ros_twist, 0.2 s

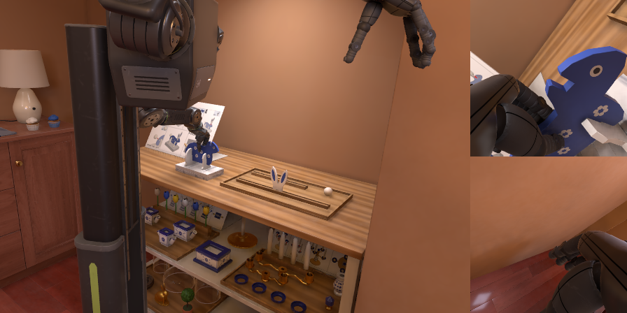R 440 -229 531, 0 0 -100, 100 0 0, 81, tips 13 -10 103, 18 89 104, 3 90 105, -11 90 102, -24 88 86. L -19 656 109, -16 14 -98, -43 -90 -6, 3, tips 12 -29 104, 21 -44 106, 5 -45 105, -9 -36 47, -19 -35 43. Base. Camera 287 -788 532, -10 95 -29, 99 12 5

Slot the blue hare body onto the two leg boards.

right_twist: {linear: {x: 0.000, y: 0.000, z: 0.000}, angular: {x: 0.00, y: 0.00, z: 0.00}}
right_gripper: {position: 0.081}
right_thumb: {thumb_x: 0.000, thumb_y: 0.000, thumb_z: 0.000}
right_index: {index_x: 0.000, index_y: 0.000, index_z: 0.000}
right_middle: {middle_x: 0.000, middle_y: 0.000, middle_z: 0.000}
right_ring: {ring_x: 0.000, ring_y: 0.000, ring_z: 0.000}
right_little: {little_x: 0.000, little_y: 0.000, little_z: 0.000}
left_twist: {linear: {x: 0.000, y: -0.004, z: 0.003}, angular: {x: 0.00, y: 0.00, z: 0.00}}
left_gripper: {position: 0.000}
left_thumb: {thumb_x: -0.010, thumb_y: 0.094, thumb_z: 0.035}
left_index: {index_x: 0.017, index_y: -0.042, index_z: 0.024}
left_middle: {middle_x: 0.001, middle_y: -0.034, middle_z: 0.020}
left_ring: {ring_x: 0.000, ring_y: 0.000, ring_z: 0.000}
left_little: {little_x: 0.000, little_y: 0.000, little_z: 0.000}
cmd_vel: {linear: {x: 0.000, y: 0.000}, angular: {z: 0.00}}
